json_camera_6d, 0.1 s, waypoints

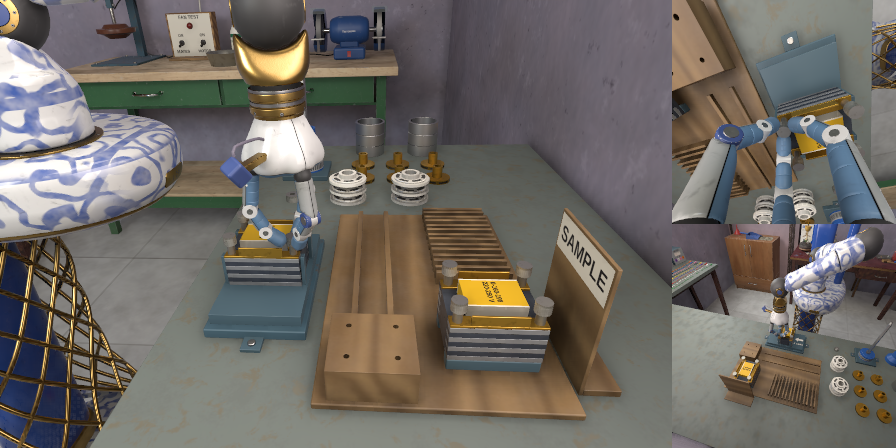R -55 12 540, 5 88 47, -60 -35 72, 12, tips 0 -14 146, 12 7 146, -13 7 146. Base. Camera 355, -3 -88 -47
{"arm": {"position": [-0.055, 0.012, 0.540], "rotation": [-0.801, 0.314, -0.510, -0.598, -0.354, 0.719], "gripper": 0.012, "thumb": [0.000, -0.014, 0.146], "index": [0.012, 0.007, 0.146], "middle": [-0.013, 0.007, 0.146]}, "base": [0.000, 0.000, 0.000]}

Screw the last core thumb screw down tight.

{"arm": {"position": [-0.055, 0.012, 0.539], "rotation": [-0.902, 0.239, -0.360, -0.430, -0.415, 0.802], "gripper": 0.018, "thumb": [0.000, -0.017, 0.147], "index": [0.014, 0.009, 0.147], "middle": [-0.016, 0.008, 0.146]}, "base": [0.000, 0.000, 0.000]}
